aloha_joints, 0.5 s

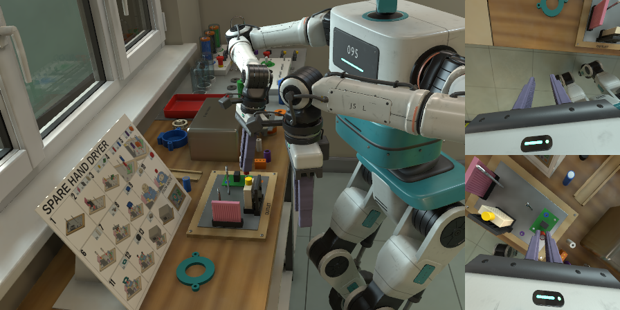R joints 77 44 -89 127 -112 88 -98, 383 -146 71, 17 0 -98, 1 -100 0, 14. L joints 113 60 -104 116 103 -91 39, 399 270 198, 0 0 -100, -26 -97 0, 40. Torso joints 312. Base. Camera 712 955 764, -22 -84 -50, -95 30 -8
[1.972, 1.055, -1.814, 2.023, 1.794, -1.589, 0.681, 0.31, 1.347, 0.769, -1.552, 2.213, -1.956, 1.531, -1.703, 0.11, 0.312, 0.000, 0.000, 0.000]

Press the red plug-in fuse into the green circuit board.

[1.972, 1.054, -1.814, 2.022, 1.794, -1.589, 0.681, 0.31, 1.317, 0.736, -1.560, 2.188, -1.992, 1.556, -1.547, 0.00, 0.312, 0.000, 0.000, 0.000]
